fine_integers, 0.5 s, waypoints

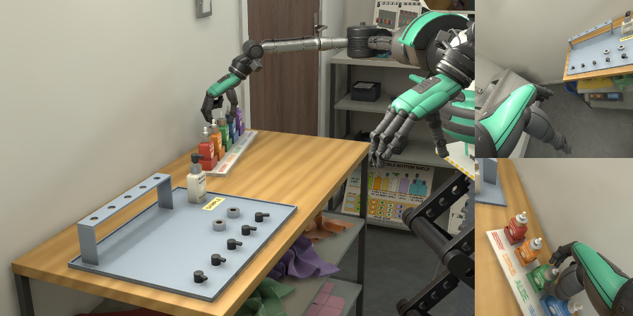R 572 -481 104, 0 0 -100, 100 8 0, 38, tips 15 20 124, 24 73 125, 7 73 126, -10 41 65, -21 39 59. L 370 363 274, 0 0 -100, -100 0 0, 96, tips 15 12 123, 21 -106 124, 4 -106 125, -13 -107 122, -28 -104 102. Base. Camera 797 1288 636, -14 -93 -34, -99 16 -3
57231,-48099,10356,21251,23122,-69,3780,1488,2009,12439,2407,7302,12499,653,7276,12558,-986,4054,6526,-2117,3937,5880,37032,36344,27434,22199,-22218,0,9600,1503,1199,12308,2111,-10566,12423,395,-10620,12530,-1256,-10691,12154,-2814,-10439,10221,0,0,0

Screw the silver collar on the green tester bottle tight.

57127,-48209,10338,21314,23090,-36,2220,1499,2764,12440,2411,6344,12585,652,6209,12563,-990,4055,6509,-2087,3943,5887,37021,36351,27441,22198,-22215,-2,9600,1502,1199,12308,2112,-10566,12423,395,-10620,12530,-1256,-10691,12154,-2815,-10439,10221,-12,-13,2
